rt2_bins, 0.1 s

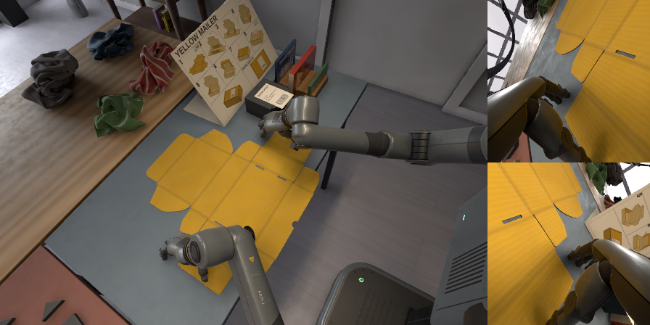R 610 -237 21, -5 -32 -94, 99 11 -9, 96, tips 17 -13 122, 29 107 123, 6 107 125, -18 107 121. L 620 250 21, -3 34 -94, -98 15 9, 96, tips 17 13 122, 29 -106 124, 6 -107 124, -18 -107 121. Base. Camera 328 303 794, 36 -42 -83, -84 -53 -10

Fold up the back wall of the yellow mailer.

0 120 128 129 128 128 128 0 128 128 128 128 127 128 128 128 128 128 128 128 120 128 130 128 128 128 0 128 128 128 128 128 128 128 128 128 128 128 128 128 128 128
